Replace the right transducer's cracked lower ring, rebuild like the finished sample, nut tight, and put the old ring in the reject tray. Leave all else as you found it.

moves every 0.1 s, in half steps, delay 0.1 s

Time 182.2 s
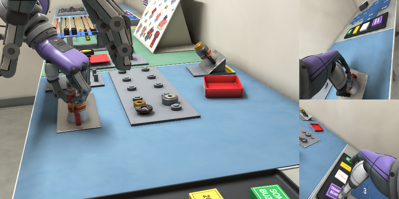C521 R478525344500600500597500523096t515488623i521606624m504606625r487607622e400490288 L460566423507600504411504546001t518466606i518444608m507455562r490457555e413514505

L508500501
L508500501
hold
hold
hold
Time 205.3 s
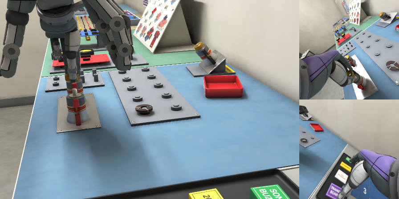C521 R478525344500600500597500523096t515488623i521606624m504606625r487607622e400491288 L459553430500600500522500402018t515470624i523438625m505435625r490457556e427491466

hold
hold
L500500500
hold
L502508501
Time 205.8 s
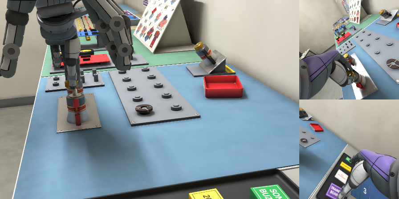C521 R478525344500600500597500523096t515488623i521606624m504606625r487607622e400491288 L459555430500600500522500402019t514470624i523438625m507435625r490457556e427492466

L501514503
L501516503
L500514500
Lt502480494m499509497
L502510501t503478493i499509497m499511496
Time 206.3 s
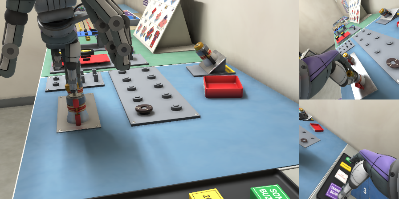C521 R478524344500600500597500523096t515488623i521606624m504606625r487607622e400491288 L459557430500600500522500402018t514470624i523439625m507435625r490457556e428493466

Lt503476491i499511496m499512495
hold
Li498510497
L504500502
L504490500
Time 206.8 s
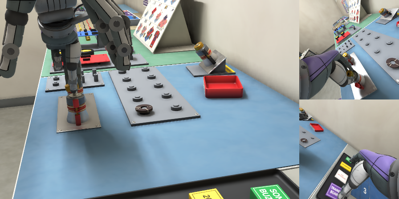C521 R478525344500600500597500523096t515488623i521606624m504606625r487607622e400491288 L459558430500600500522500402017t514470624i524440625m506435624r490457556e428493466

hold
L500494500t502484495i499507498m500509497
Lt501484495
hold
hold
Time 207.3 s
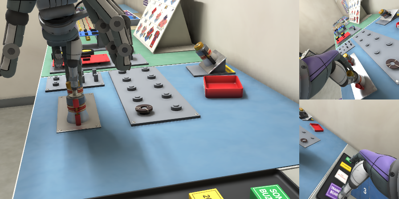C521 R478525344500600500597500523096t515488623i521606624m504606625r487607622e400491288 L459556430500600500522500402018t515470624i524439625m506435625r490457556e428493466

hold
hold
L503502499501500507500e500496489
L506504501501500513500e503496484
L507504499498500514500
L504502500499500513500e503500488
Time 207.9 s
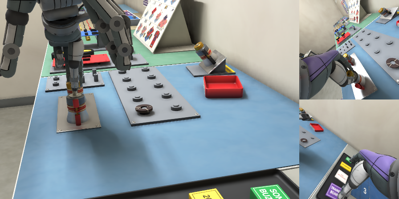C521 R478525344500600500597500523096t515488623i521606624m504606625r487607622e400490288 L460556430495600500522501402018t515470624i524439625m506435625r490457556e428492464

L502504501
L500504500
L500506500
L500508500
L500506500499500497500
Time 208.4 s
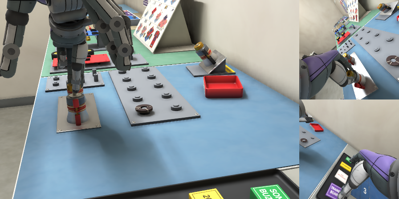C521 R478525344500600500597500523096t515488623i521606624m504606625r487607622e400490288 L460558430490599500522502402018t515470624i524439625m506435625r490457556e429493463

L500504500501500494500
L497502501501500494500
L498502499501500494500
L500502500
hold
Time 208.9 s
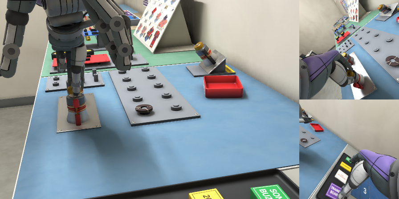C521 R478525344500600500597500523096t515488623i521606624m504606625r487607622e400490288 L460559430494600500522501402018t514470624i524439625m506435625r490457556e428493464

hold
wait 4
L498500499499508497500
L498500499500516496500
L498502499500526496500
L498502499500534496500e489486511
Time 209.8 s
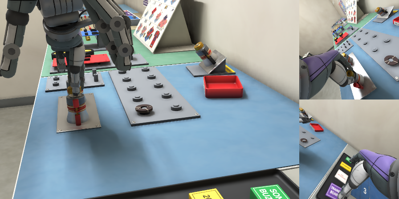C521 R478525344500600500597500523096t515488623i521606624m504606625r487607622e400490288 L460559430496600500516501401018t515470624i524439625m506435625r490457556e428492464

L498502499498538495500
L498502499498542495500t501481494i498509496m500510496
L498502499499568497500t501479493i498510496m500511496
L498502499500596500500t501476492i498511496m500512496
L498502499500608500500e474516580
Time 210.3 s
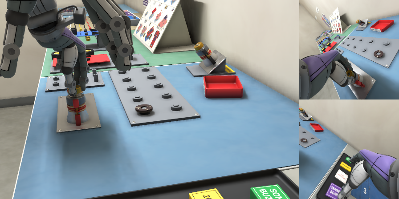C521 R478525344500600500597500523096t515488623i521606624m504606625r487607622e400490288 L460559430500600500474500404017t515470624i524440625m506436624r490457556e424489470

L497502501500610500500e476548601
L497502501500612500500e471566609
L499502502500612500500e459574611
L499502502497612501500
L500502504497610501500
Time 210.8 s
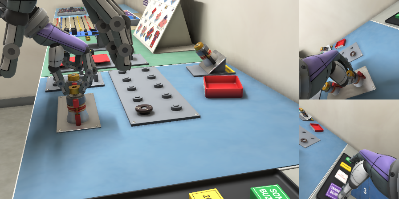C521 R478525344500600500597500523096t515488623i521606624m504606625r487607622e400491288 L459559429500600501404500473017t515470624i524440625m506436624r490457556e416501495

L500502504500606500500e442546569
L500502504500600500500
L503502503497596501500
L503502503497594501500t499476491
L505502504499596502500e514550502
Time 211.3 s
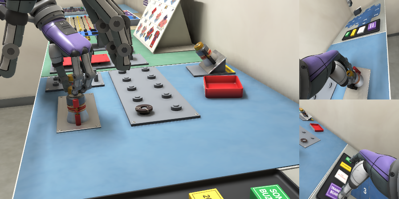C521 R478525344500600500597500523096t515488623i521606624m504606625r487607622e400491288 L459559429500600501422499563017t516470624i524440625m506436624r490457556e404513511

L505502504499600502500
L505502504499606502500
L506502502499608502500
L506502502499612502500
L506502501499614502500e571510426
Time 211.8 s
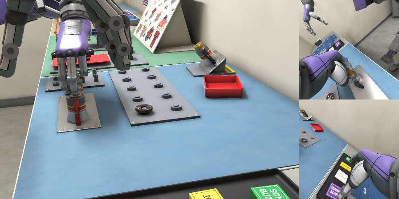C521 R478524344500600500597500523096t515488623i521606624m504606625r487607622e400491288 L458559430501600501505499600017t516470624i524439625m506436625r490457556e413524506

L506502501501612503500e568492418
L505502498501612503500
L505502498501614503500t497477492e553476412
L505502498502614501500e538442416
Re500498500 L504502495502612501500e526422420
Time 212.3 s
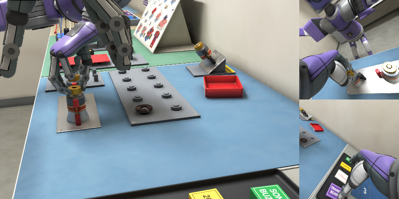C521 R478524345500600500597500523096t515488623i521606624m504606625r487607622e400490288 L459559431500600499589500546017t516470624i524439625m506435625r490457556e429524486

L504502495502610501500e512410420
L504502495502604501500e501418431
L502502496502586501500e496438448
L500502496502558501500
L500502496500532500500e497484486
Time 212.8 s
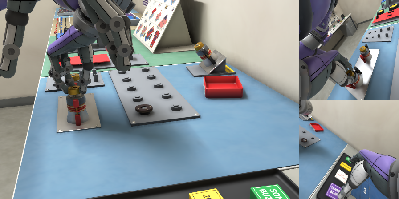C521 R478525344500600500597500523096t515488623i521606624m504606625r487607622e400490288 L460559431500600500589500455017t514470624i524439625m506435625r490457556e432504468

L500502496500510500500
hold
hold
L498498495500492500500t500484495i498507498m500508497
L498496495500480500500t500496499i500502499m500502499
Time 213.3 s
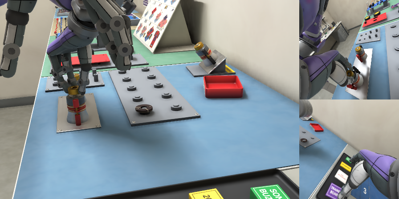C521 R478525344500600500597500523096t515488623i521606624m504606625r487607622e400490288 L460559431500600500582500442017t514470624i524440625m506435625r490457556e432502467

L498498495500460500500t500501500i500499500m500499500
L498498495500440500500t500501500i500499500m500499500e496502514
L497498497500420500500t500502500i499499500m500499500
L499498497500402500500t499502500i499499500m500498500e486500542
L501498498500396500500t499504500i499497500m500497500
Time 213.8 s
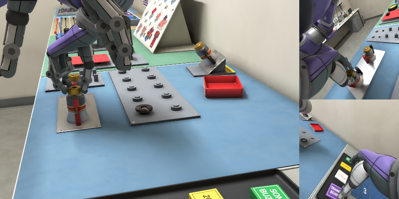C521 R478525344500600500597500523096t515488623i521606624m504606625r487607622e400490288 L459559430501600500598500482023t514472624i525436626m506433625r490457556e431503470

L501500498500396500500t500503500i500498499m500498500e474522576
L500500500497396501500m500501500e468540591
L501500503497396501500e458540593
L499500502500394500500i500499500m500501500r500501502
L500498500500396500500i500499500
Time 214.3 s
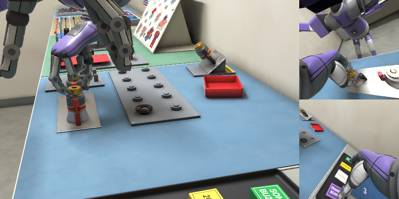C521 R478525344500600500597500523096t515488623i521606624m504606625r487607622e400490288 L460559430500600501570500571028t514476624i524433625m506432625r490457556e423508490

L500498500498396499500r500501503
L499500502498394499500i500499500m500499500r500501505e431486560
L499500502500398500500t501500500r500501506
L500500500501400498500r500501505
L499498497499410497500i499499500r500501504
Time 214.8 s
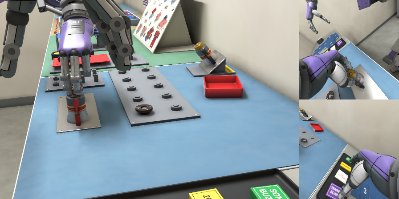C521 R478525345500600500597500523096t515488623i521606624m504606625r487607622e400490288 L460559430499600501481499598029t514476624i524432625m506431625r490459562e407505506

L498498499498422499500
L499500502500428500500e477444482
L500500500500428500500e494470484
L501500498500426500500e513498490
L501500498500420500500e531514489
